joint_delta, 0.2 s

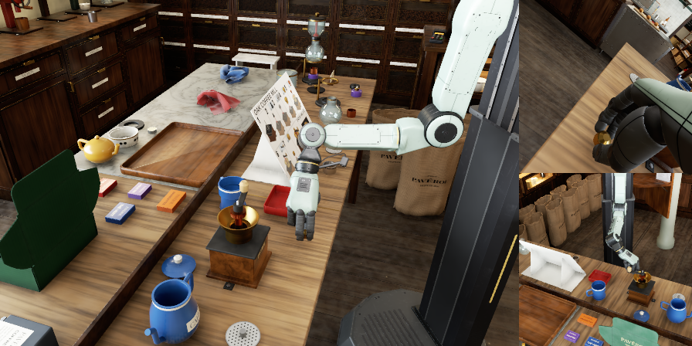R joints 14 0 90 37 -82 -79, 483 25 56, 0 1 -100, 47 88 0, 16, tips 18 36 148, 31 71 149, 8 73 150, -13 52 67. Torso joints 837. Base. Camera 821 919 817, -19 -83 -52, -97 22 0

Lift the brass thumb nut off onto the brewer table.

R501491464502555497485t502518495i499495498m499487494r500500500 B500500500
